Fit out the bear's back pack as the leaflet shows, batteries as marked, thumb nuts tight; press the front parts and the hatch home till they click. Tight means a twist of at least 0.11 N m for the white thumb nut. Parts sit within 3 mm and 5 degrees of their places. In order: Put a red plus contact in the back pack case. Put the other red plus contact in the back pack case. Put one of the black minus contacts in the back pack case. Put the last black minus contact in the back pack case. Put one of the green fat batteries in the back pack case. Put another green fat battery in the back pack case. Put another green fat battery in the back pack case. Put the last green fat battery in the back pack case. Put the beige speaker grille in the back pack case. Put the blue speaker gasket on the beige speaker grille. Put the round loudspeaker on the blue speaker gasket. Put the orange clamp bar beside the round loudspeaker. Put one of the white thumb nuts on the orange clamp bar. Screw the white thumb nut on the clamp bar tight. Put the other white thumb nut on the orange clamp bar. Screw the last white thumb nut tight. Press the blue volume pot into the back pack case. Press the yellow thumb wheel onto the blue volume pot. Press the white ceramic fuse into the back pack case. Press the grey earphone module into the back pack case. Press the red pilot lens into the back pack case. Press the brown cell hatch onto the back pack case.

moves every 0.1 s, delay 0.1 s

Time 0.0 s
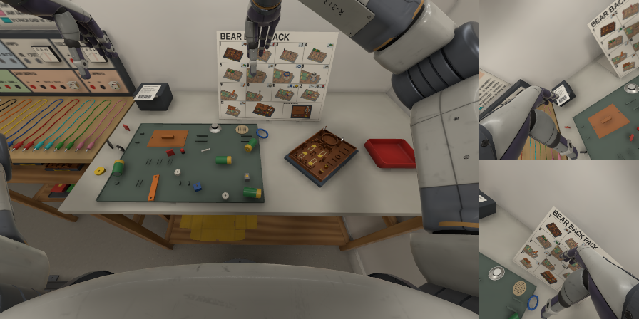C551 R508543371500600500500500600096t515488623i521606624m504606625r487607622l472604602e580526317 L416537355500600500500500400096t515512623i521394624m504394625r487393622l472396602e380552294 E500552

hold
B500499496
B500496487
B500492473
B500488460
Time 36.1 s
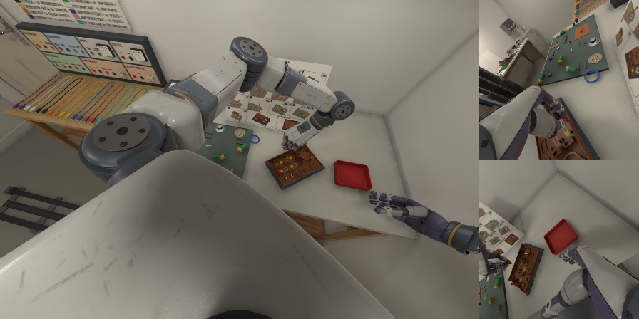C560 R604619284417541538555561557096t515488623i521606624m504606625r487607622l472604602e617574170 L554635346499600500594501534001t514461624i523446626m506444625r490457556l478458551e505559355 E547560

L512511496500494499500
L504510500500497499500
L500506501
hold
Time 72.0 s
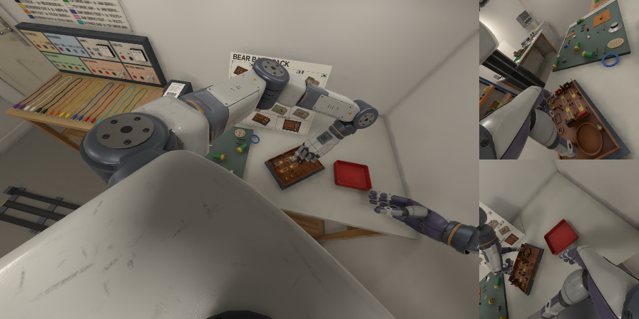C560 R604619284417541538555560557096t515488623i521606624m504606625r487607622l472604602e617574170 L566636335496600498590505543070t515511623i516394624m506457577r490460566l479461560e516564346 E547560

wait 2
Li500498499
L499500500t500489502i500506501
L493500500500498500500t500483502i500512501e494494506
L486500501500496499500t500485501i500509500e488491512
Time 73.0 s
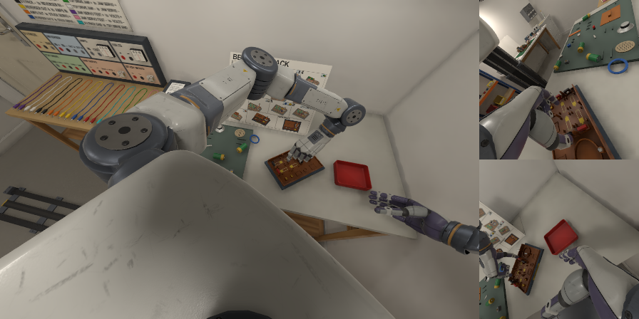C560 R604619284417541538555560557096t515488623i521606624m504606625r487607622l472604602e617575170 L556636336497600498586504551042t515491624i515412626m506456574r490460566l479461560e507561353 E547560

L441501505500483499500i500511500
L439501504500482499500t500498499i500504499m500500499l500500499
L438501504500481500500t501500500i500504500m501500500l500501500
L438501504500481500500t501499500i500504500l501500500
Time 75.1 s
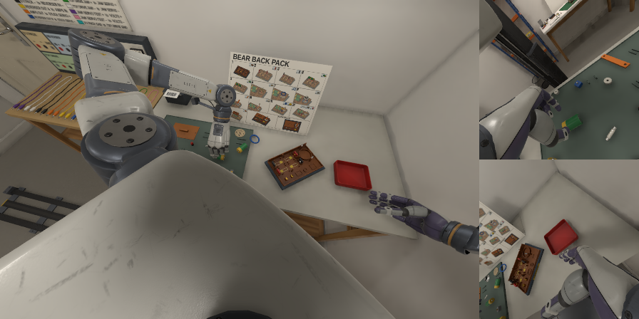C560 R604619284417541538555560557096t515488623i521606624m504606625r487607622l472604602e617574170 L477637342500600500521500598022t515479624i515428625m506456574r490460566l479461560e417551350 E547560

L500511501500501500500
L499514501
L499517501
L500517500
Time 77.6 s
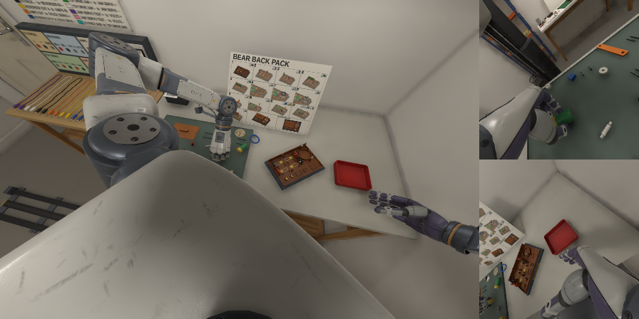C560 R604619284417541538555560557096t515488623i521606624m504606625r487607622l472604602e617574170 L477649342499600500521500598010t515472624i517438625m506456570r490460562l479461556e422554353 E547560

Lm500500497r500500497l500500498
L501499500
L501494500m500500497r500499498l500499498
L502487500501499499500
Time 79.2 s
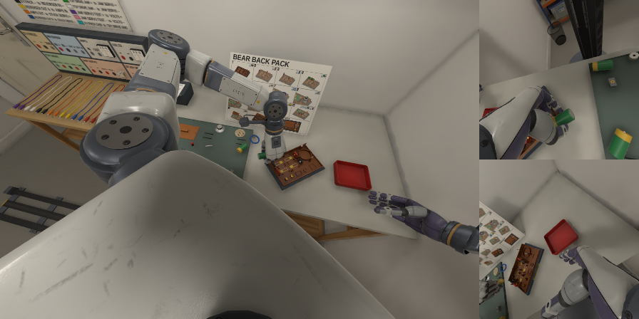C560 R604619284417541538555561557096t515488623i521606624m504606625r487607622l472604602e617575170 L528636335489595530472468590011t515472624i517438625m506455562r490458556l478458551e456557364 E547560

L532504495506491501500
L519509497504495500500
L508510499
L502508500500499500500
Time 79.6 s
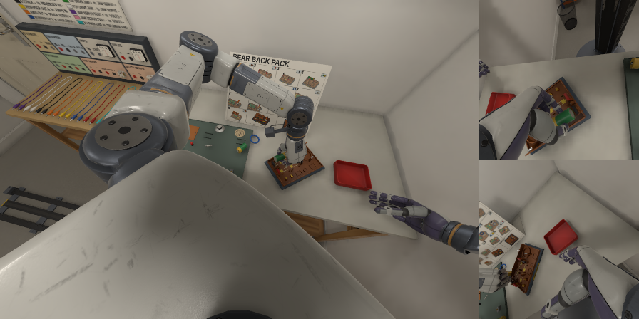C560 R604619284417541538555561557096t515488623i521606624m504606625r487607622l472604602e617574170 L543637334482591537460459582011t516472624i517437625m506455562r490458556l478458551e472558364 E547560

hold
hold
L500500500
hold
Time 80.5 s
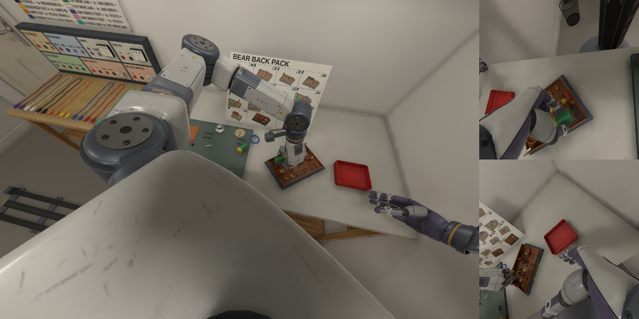C560 R604619284417541538555561557096t515488623i521606624m504606625r487607622l472604602e617574170 L543640334484591538457459581011t516472624i517437625m506455562r490458556l478458551e472559364 E547560

L500506500
L501506500
L500506500t503482495r500499500
L500506500
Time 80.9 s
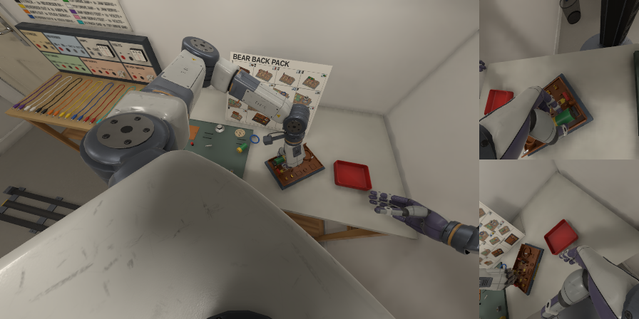C560 R604619284417541538555561557096t515488623i521606624m504606625r487607622l472604602e617574170 L543643334485591538457459580011t516472624i517437625m506455562r490458556l478458551e471561364 E547560

L500506500
L500506500
L500505500
L500503500
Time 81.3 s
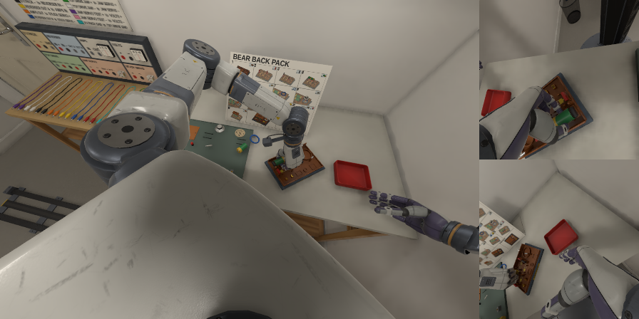C560 R604619284417541538555560557096t515488623i521606624m504606625r487607622l472604602e617574170 L543645334485591538457459581011t516472624i517437625m506455562r490457556l478458551e472562364 E547560

hold
hold
Lt502485496i501515495
Lt501494499i500506499
L500500500t500501500i500499500
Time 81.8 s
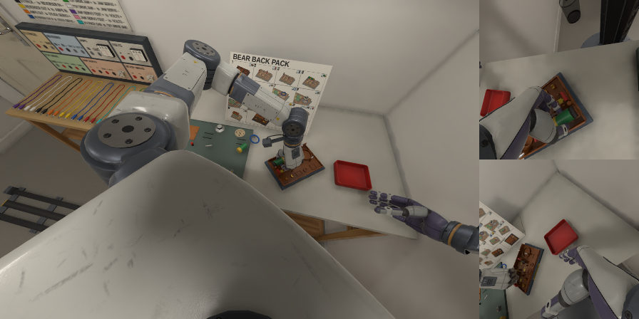C560 R604619284417541538555560557096t515488623i521606624m504606625r487607622l472604602e617574170 L543646334486591538457459581011t517472624i517437625m506455562r490457556l478458551e472562364 E547560

Lt500503500i501498500
hold
hold
Lt500501500i500499500
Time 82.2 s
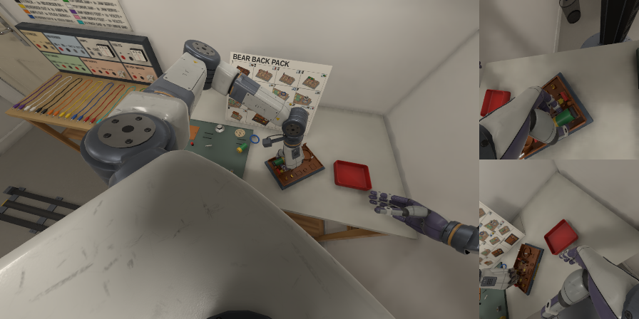C560 R604619284417541538555560557096t515488623i521606624m504606625r487607622l472604602e617574170 L543646334486591538457459581014t517474624i517435626m506455562r490457556l478458551e472562364 E547560

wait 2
L500497499t500502500i500499500
L501493497
L501487497t499500500i500498500m500500502r500501501l500501501
L501481497i499498500m500501505r500502503l501502502e500488502
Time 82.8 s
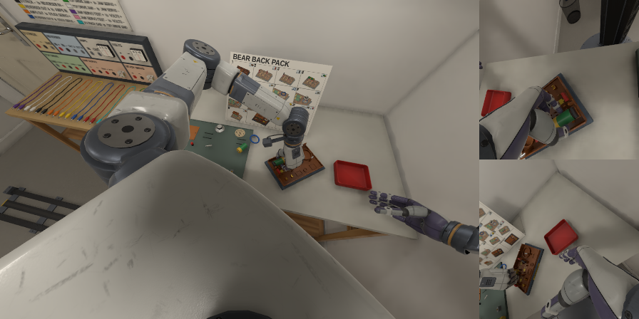C560 R604619284417541538555560557096t515488623i521606624m504606625r487607622l472604602e617574170 L543644333485591538457459581016t516476624i517434625m506455562r490457556l478458551e472562364 E547560

L501479498t499498500m500500506r500501503l501502505
L501481499m500500506r500501506l500501505
L500489499i499500500m500501506r500501505
Lr500501505l500500502
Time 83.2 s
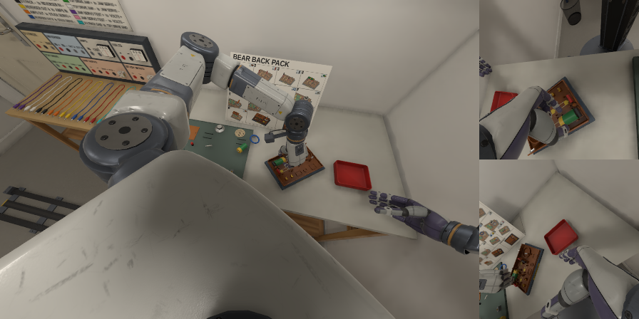C560 R604619284417541538555560557096t515488623i521606624m504606625r487607622l472604602e617575170 L544637332486591538457459581015t516474624i516432625m506456569r490459561l479461556e472558364 E547560

Lm500500503r500500502l501500502
Lr500500502
Ll500500502
L498498499t500505501i500496500m500500501
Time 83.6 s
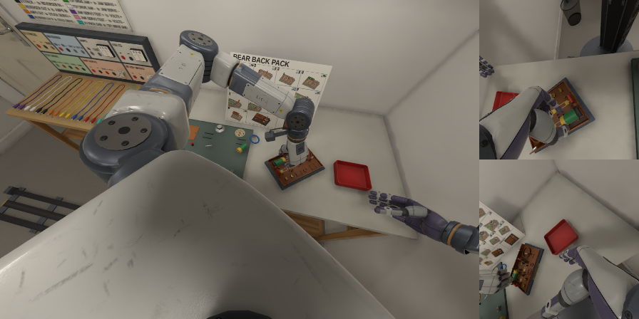C560 R604619284417541538555561557096t515488623i521606624m504606625r487607622l472604602e617575170 L544636332485591538457459581015t515474624i515432625m506457573r490460565l479461559e472557364 E547560

L494495498499502500500
L485493494497506499500
L472496489494512498500
L459500484491518498500
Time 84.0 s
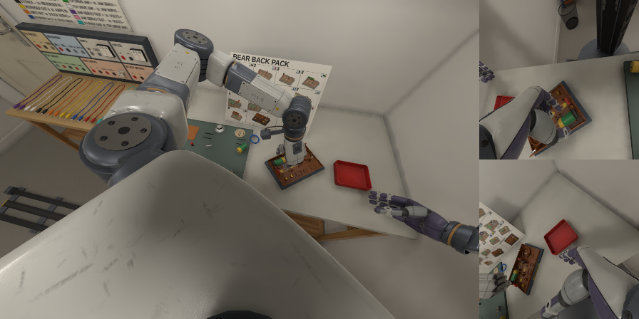C560 R604619284417541538555561557096t515488623i521606624m504606625r487607622l472604602e617575170 L540634330489592537461462584021t515478625i515428626m506457574r490460566l478461560e468557365 E547560

L448503479488523498500
L441504476486526499500
L438505475485528501500e456497493
L440505476486527502500
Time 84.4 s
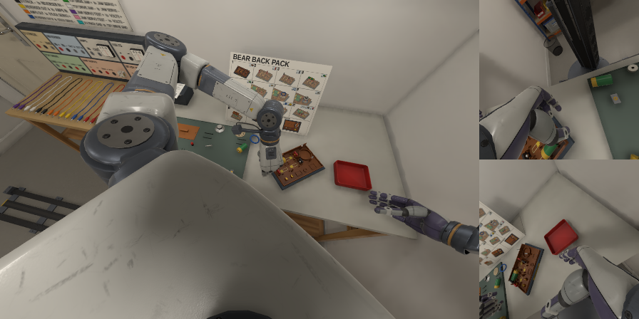C560 R604619284417541538555560557096t515488623i521606624m504606625r487607622l472604602e617575170 L519635321501598522491478597021t515478625i515428626m506457574r490460566l478461560e451557363 E547560

L445505478487525503500
L454504481489521504500
L466503485492516504500
L477502490495511503500
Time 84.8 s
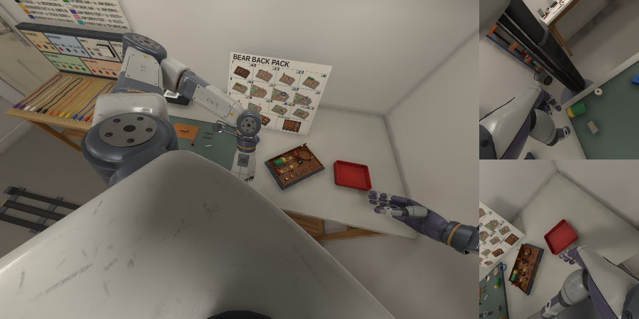C560 R604619284417541538555560557096t515488623i521606624m504606625r487607622l472604602e618575170 L498637312502600505524495597021t515478625i515428626m506457574r490460566l478461560e438557360 E547560

L485502494497507502500
L492501497498504502500
hold
hold
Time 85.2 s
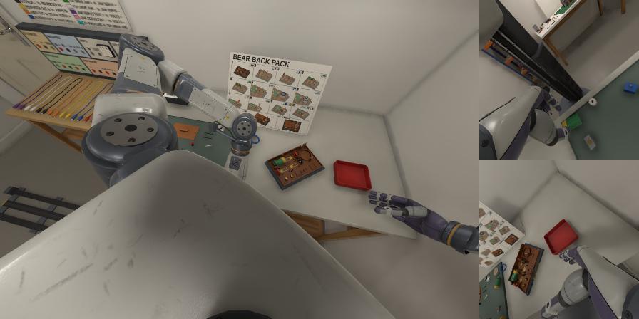C560 R604619284417541538555560557096t515488623i521606624m504606625r487607622l472604602e617575170 L492638309500600500533499594021t515478625i515428626m506457574r490460566l478461560e435557359 E547560

L500500501500500500500
hold
L500500500
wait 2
L500504500
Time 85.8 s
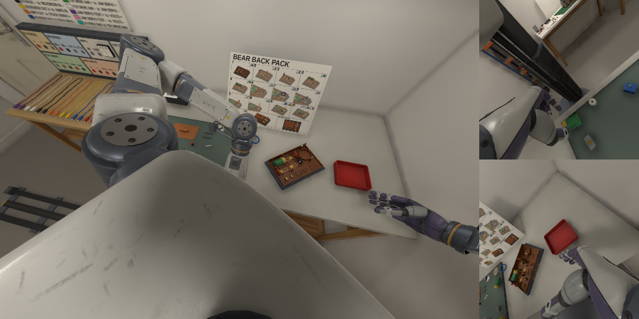C560 R604619284417541538555560557096t515488623i521606624m504606625r487607622l472604602e617575170 L492638309500600500533500594021t515478625i515428626m506457574r490460566l478461560e436557359 E547560

L500507500
L500512500500500501500
L500514501500501501500
L500517501
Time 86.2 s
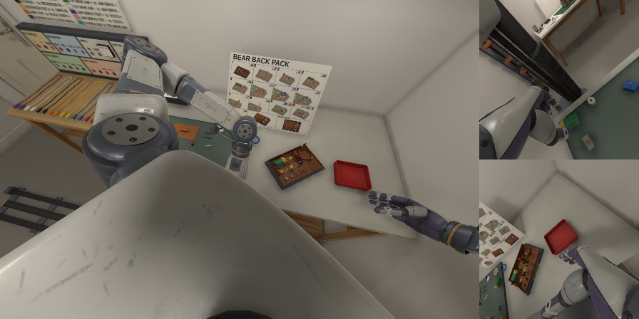C560 R604619284417541538555560557096t515488623i521606624m504606625r487607622l472604602e617575170 L492641309499600500533500594021t515478625i515428626m506457574r490460566l478461560e437559359 E547560

L500517500
L499514500
L500510500
L500507500
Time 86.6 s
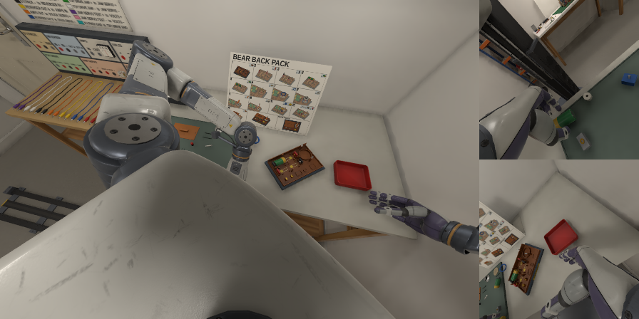C560 R604619284417541538555560557096t515488623i521606624m504606625r487607622l472604602e617575170 L492647309499600500534500594021t515478625i515428626m506457574r490460566l478461560e439561360 E547560

L500505500
hold
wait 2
Lt500493500i500505500
hold
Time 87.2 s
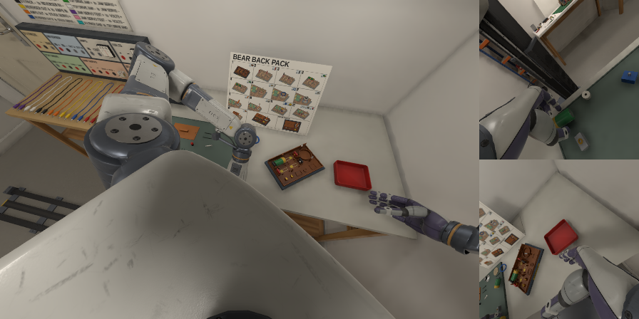C560 R604619284417541538555560557096t515488623i521606624m504606625r487607622l472604602e617575170 L492649309499600500534500594021t515478625i515428626m506457574r490460566l478461560e440562360 E547560

Lt500493500i500505500
Lt500494500i500506500
Lt500497500
Lt500493498i500507498m500500499r500500499l501500499
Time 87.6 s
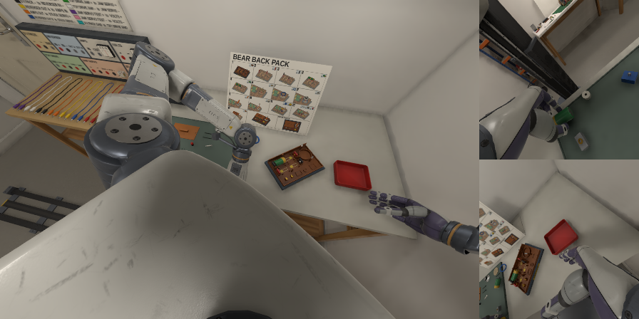C560 R604619284417541538555560557096t515488623i521606624m504606625r487607622l472604602e617575170 L492649309499600500534500594012t515471625i515433626m506457574r490460566l478461560e440562360 E547560

Lt501485495i502514495m500500497r500500497l501500497
Lt502479492i503519493
Lm500500497r500500497l501500497
Lt502479493i503520493m500500497r500500497
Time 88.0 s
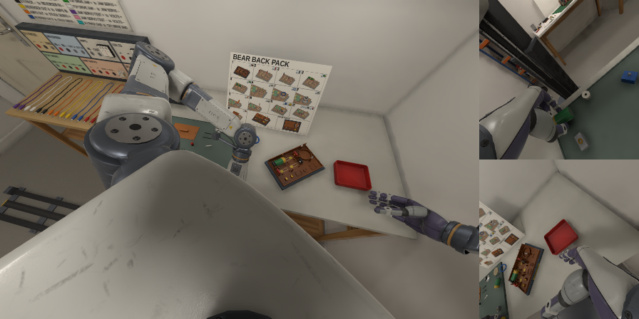C560 R604619284417541538555560557096t515488623i521606624m504606625r487607622l472604602e617575170 L492649309499600500534500594009t515470624i516435625m506456572r490460563l479461557e440562360 E547560

Lm500500497r500500497l500500498
Lm500500497r500500497l500500498
hold
L500499500m500500497r500499497l500499498
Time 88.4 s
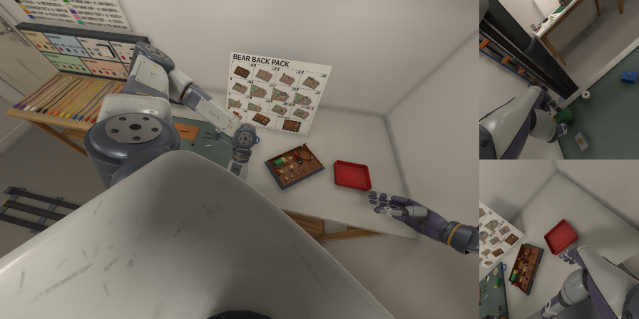C560 R604619284417541538555560557096t515488623i521606624m504606625r487607622l472604602e617575170 L492649309499600500534500594009t516470624i516435625m506456568r491460560l479461554e440562360 E547560

L500493500
L502486501501499500500m500500497l500499498
L511481505503495499500m500499498r499499499
L523480509504491499500e505490504
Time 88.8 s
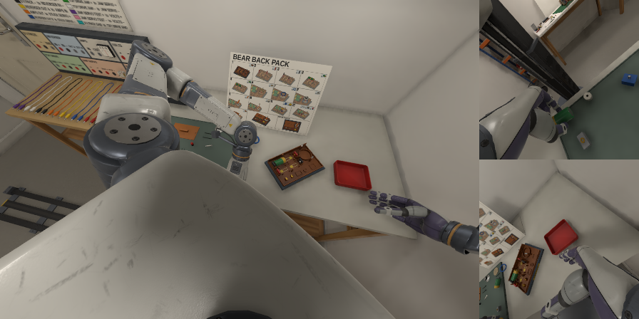C560 R604619284417541538555560557096t515488623i521606624m504606625r487607622l472604602e617575170 L493645310499600501532499595009t516470624i516435625m506456564r491459557l479459552e439561360 E547560

L537483516507486498500
L548488522509483498500m500499499r500499499l500499499
L555491525510480498500
L558491525511479499500
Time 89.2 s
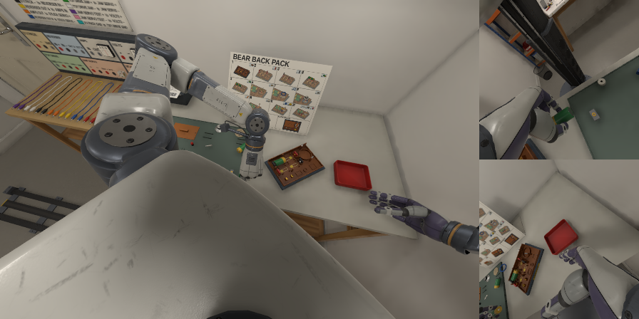C560 R604619284417541538555561557096t515488623i521606624m504606625r487607622l472604602e617574170 L509639317500599512512488599010t516470624i516435625m506455563r490458556l478459551e444558362 E547560

L559491525511479500500e540497507
L558492525511479500500e544495505
L558492526511479500500e544494503
L558492526511480501500e545493501
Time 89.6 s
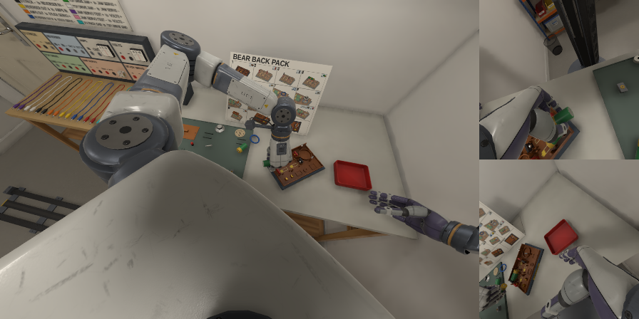C560 R604619284417541538555560557096t515488623i521606624m504606625r487607622l472604602e617574170 L533635328494596526483473595010t516470624i516435625m506455563r490458556l478458551e460557364 E547560

L552496523510482502500
L545501520509484502500
L530509513506490502500
L515514507503495501500
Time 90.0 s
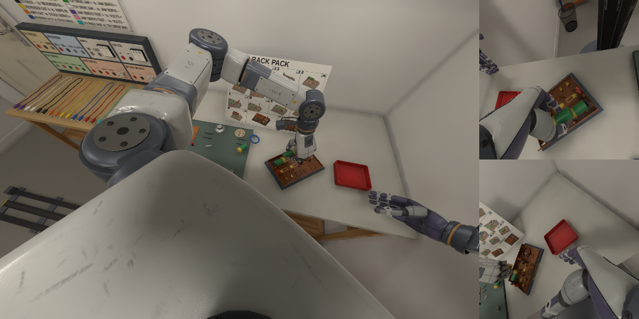C560 R604619284417541538555561557096t515488623i521606624m504606625r487607622l472604602e617575170 L552635338483592535461461584010t516470624i516435625m506455563r490458556l478458551e478556364 E547560

L504515503501498500500
L500510501
L499505500
hold
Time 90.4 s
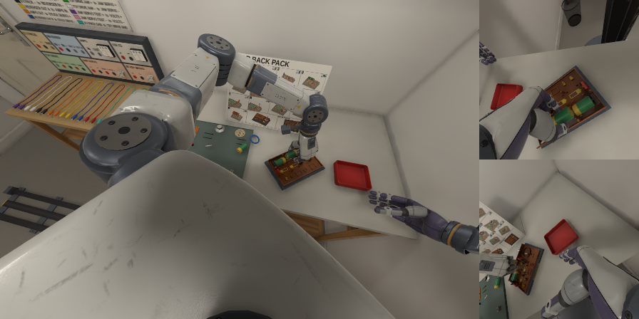C560 R604619284417541538555560557096t515488623i521606624m504606625r487607622l472604602e618575170 L555639339481591536459459582010t516470624i516435625m506455563r490458556l478458551e483559363 E547560

hold
hold
hold
L500501501502500501500
L500503501504500504500
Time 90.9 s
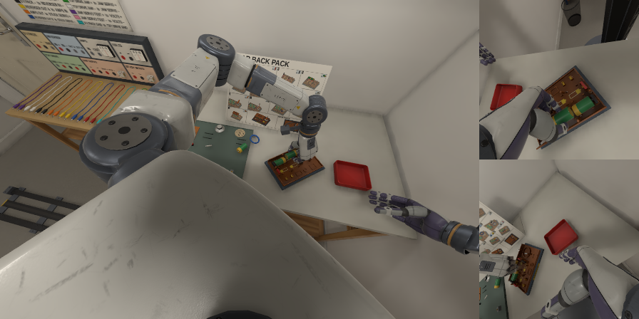C560 R604619284417541538555560557096t515488623i521606624m504606625r487607622l472604602e617575170 L555640339482591536459459582010t516470624i516435625m506455563r490458556l478458551e482559363 E547560

L500504502504500506500
L501505501503500504500
L500506501
L499507500
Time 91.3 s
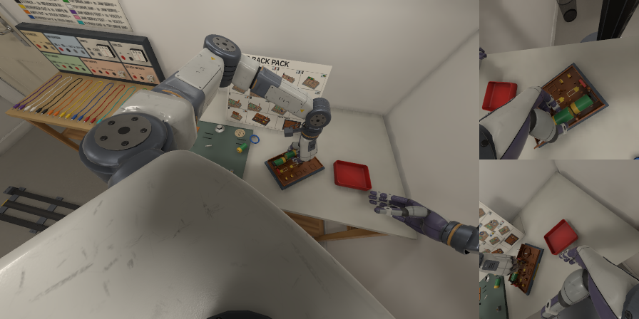C560 R604619284417541538555561557096t515488623i521606624m504606625r487607622l472604602e617575170 L554641340476588541462453580010t516470624i516435625m506455563r490458556l478458551e486559362 E547560

L499506500
L500506499
L501506500
L500506500
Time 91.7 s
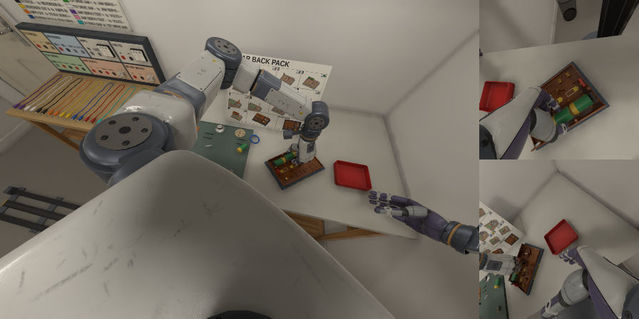C560 R604619284417541538555560557096t515488623i521606624m504606625r487607622l472604602e617575170 L554644340477588541462453580010t516470624i516435625m506455563r490458556l478458551e487560361 E547560

L500506500
L500505500
hold
L500500500
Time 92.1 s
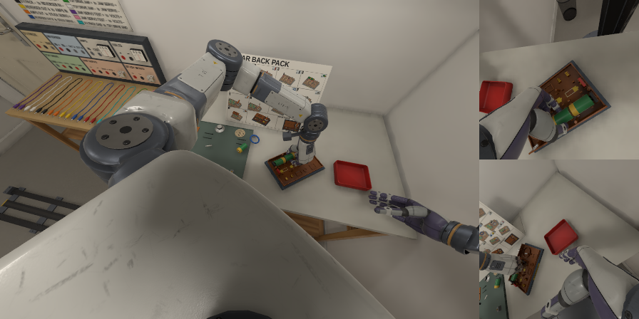C560 R604619284417541538555560557096t515488623i521606624m504606625r487607622l472604602e618575170 L555646340477588541462453580010t515470624i516435625m506455563r490458556l478458551e487561361 E547560

hold
hold
hold
L500500501
hold
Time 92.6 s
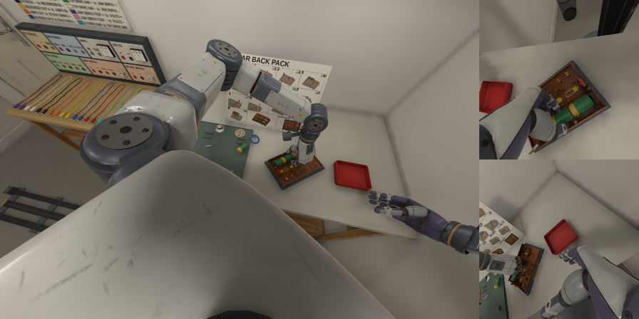C560 R604619284417541538555560557096t515488623i521606624m504606625r487607622l472604602e617575170 L554646340477588541462453580010t515470624i516435625m506455563r490458556l478458551e487561361 E547560

Lt501488497i502512497
Lt500498500i500502500
Lt500502500i500498500
Lt500502500i500498500
R500500501 Li500498500
hold
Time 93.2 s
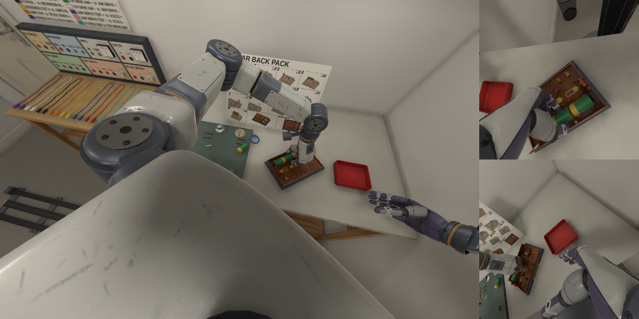C560 R604619284417541538555560557096t515488623i521606624m504606625r487607622l472604602e617575170 L555646340477588541462453580012t515471624i516434625m506455563r490458556l478458551e487561361 E547560

Lt500502500
hold
L500499500t500503500
L500496498i500498500
L501491497
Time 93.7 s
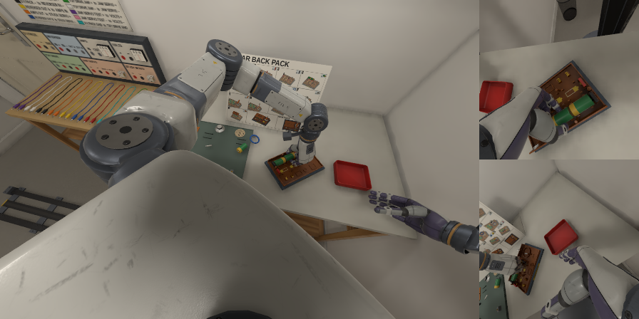C560 R604619285417541538555560557096t515488623i521606624m504606625r487607622l472604602e617575170 L555646340477588541462453580013t515472624i516433625m506455563r490458556l478458551e487561361 E547560

L502485497
L502481497t500501500i500501500m500501504r500500503l500501503
L502480497m500502507r500501504
L501484499m500502507r500503504l501502506
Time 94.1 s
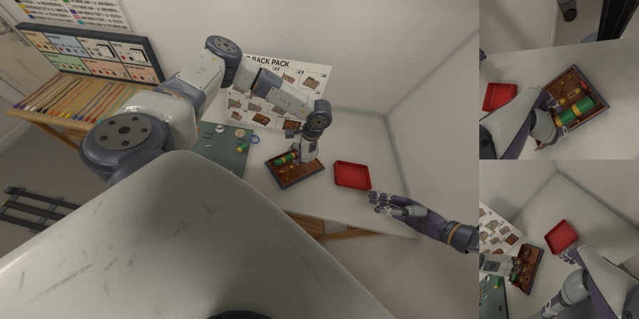C560 R604619284417541538555560557096t515488623i521606624m504606625r487607622l472604602e617575170 L555640339477588541462453580016t515474624i516432625m506455564r490458557l478459551e487559362 E547560

L500491500i499500500m500500506r500501505
Lm500500502r500500504l500500503
L500500500m500500502r500499503l500500502
Lm500500502r500500502l500500502
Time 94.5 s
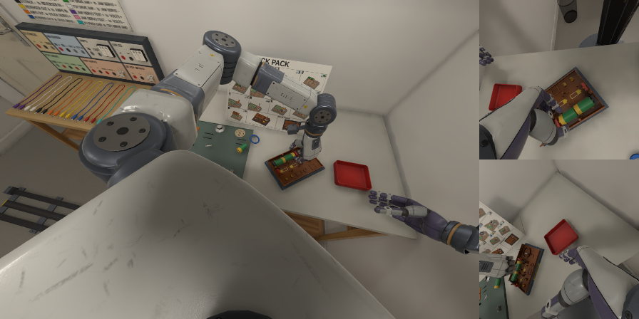C560 R604619284417541538555560557096t515488623i521606624m504606625r487607622l472604602e617575170 L555636338477588541462453580015t515474624i515432625m507457572r490460563l479460557e486557362 E547560

Lr500500502
Lm500500502
L498500501499499500500t500504500i500496500
L491500503498498499500
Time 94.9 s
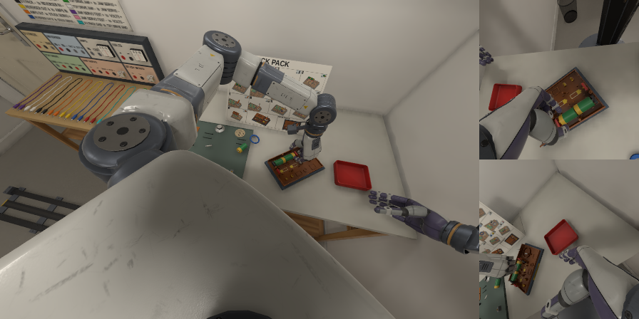C560 R604619284417541538555560557096t515488623i521606624m504606625r487607622l472604602e617575170 L555636338477588541462453580015t515475624i515432625m507457574r490459565l478460559e487557362 E547560

L482500506496497498500
L471501509494495496500
L460501512491493494500
L449501516489491492500
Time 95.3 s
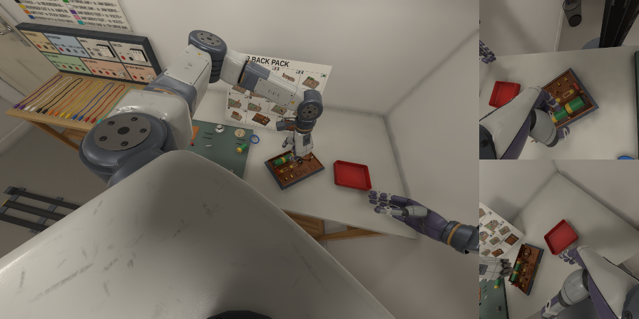C560 R604619284417541538555561557096t515488623i521606624m504606625r487607622l472604602e617575170 L547636341478592534456460580021t515478624i515428625m507457574r490459566l478460559e477557364 E547560

L442501519488490491500
L437502520487489490500
L438502519487489490500
L443501517489490490500
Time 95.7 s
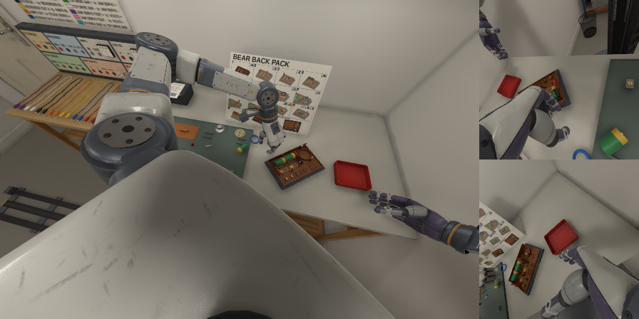C560 R604619284417541538555560557096t515488623i521606624m504606625r487607622l472604602e617575170 L523637347488598515440481578021t515478624i515428625m507457574r490459566l478460559e446557362 E547560

L453501514491492492500
L464501511494494494500
L476501508496496496500
L486501505497498497500
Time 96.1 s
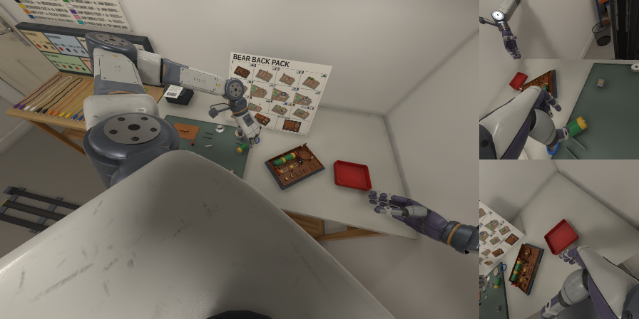C560 R604619284417541538556560557096t515488623i521606624m504606625r487607622l472604602e618575170 L506637352498600503431497572021t515478624i515428625m507457574r490459566l478460559e423554353 E547560

L492501503
L496500501499499500500
L499500500
L500500500500500500500
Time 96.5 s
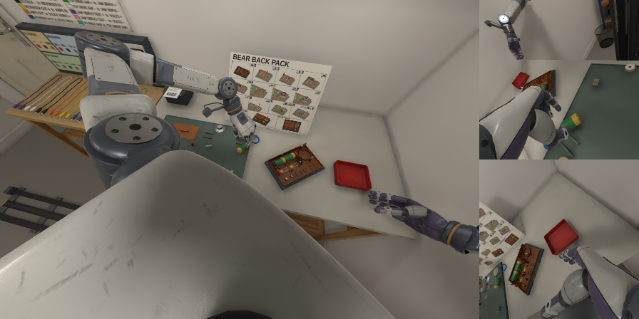C560 R604619284417541538555560557096t515488623i521606624m504606625r487607622l472604602e617575170 L502637353500600500429500571021t515478624i515428625m507457574r490459566l478460559e419553351 E547560

hold
hold
L501504500
L501507500
L500511500
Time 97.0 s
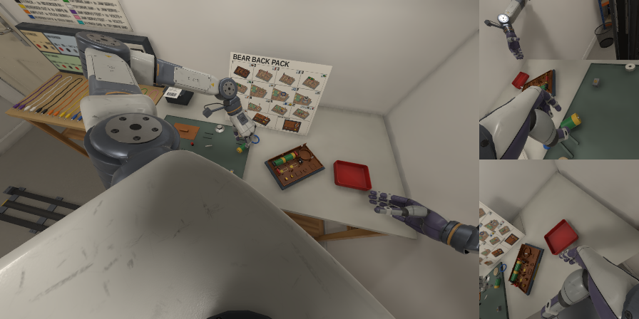C560 R604619284417541538555560557096t515488623i521606624m504606625r487607622l472604602e617575170 L503638353500600500430500571021t515478624i515428625m507457574r490459566l478460559e419553351 E547560

L500514501
L500517500500500499500
L500517500
L500515500
